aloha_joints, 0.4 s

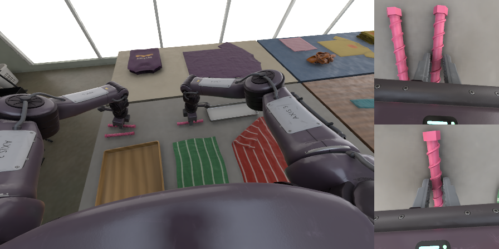R joints 84 10 -115 58 -65 8 49, 570 -94 816, -1 0 -100, -100 -2 1, 22. L joints 84 24 -121 54 -68 -4 24, 600 329 818, 6 34 -94, 98 -18 0, 22. Torso joints 762. Base. Head -8 56. Camera 128 -9 1460, 55 -8 -83, -14 -99 0
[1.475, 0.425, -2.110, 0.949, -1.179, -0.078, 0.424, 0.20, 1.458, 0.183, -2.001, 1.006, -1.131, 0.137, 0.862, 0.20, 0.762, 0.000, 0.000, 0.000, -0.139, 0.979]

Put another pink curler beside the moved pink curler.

[1.555, 0.473, -2.076, 1.076, -1.263, -0.100, 0.469, 0.16, 1.541, 0.316, -1.948, 1.226, -1.199, 0.099, 0.918, 0.16, 0.762, 0.000, 0.000, 0.000, -0.139, 0.979]
